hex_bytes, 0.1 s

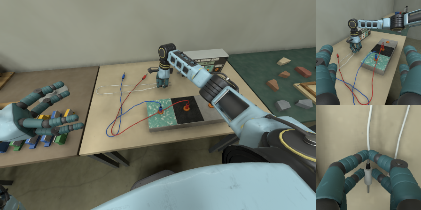R 21 521 528, -12 99 -4, -22 2 98, 0, tips 19 -5 131, 19 5 132, -19 12 130, -19 -13 131. L -241 250 179, 78 15 61, 61 4 -79, 112, tips 19 66 131, 19 -66 131, -19 -66 131, -19 66 131. Base. Camera 562, 0 81 58, 100 0 0

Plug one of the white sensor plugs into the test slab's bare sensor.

8037D57828378D9835FFF800800800800800800800800800800800800800800800800800800000800800800800800800800800800800800800800800800
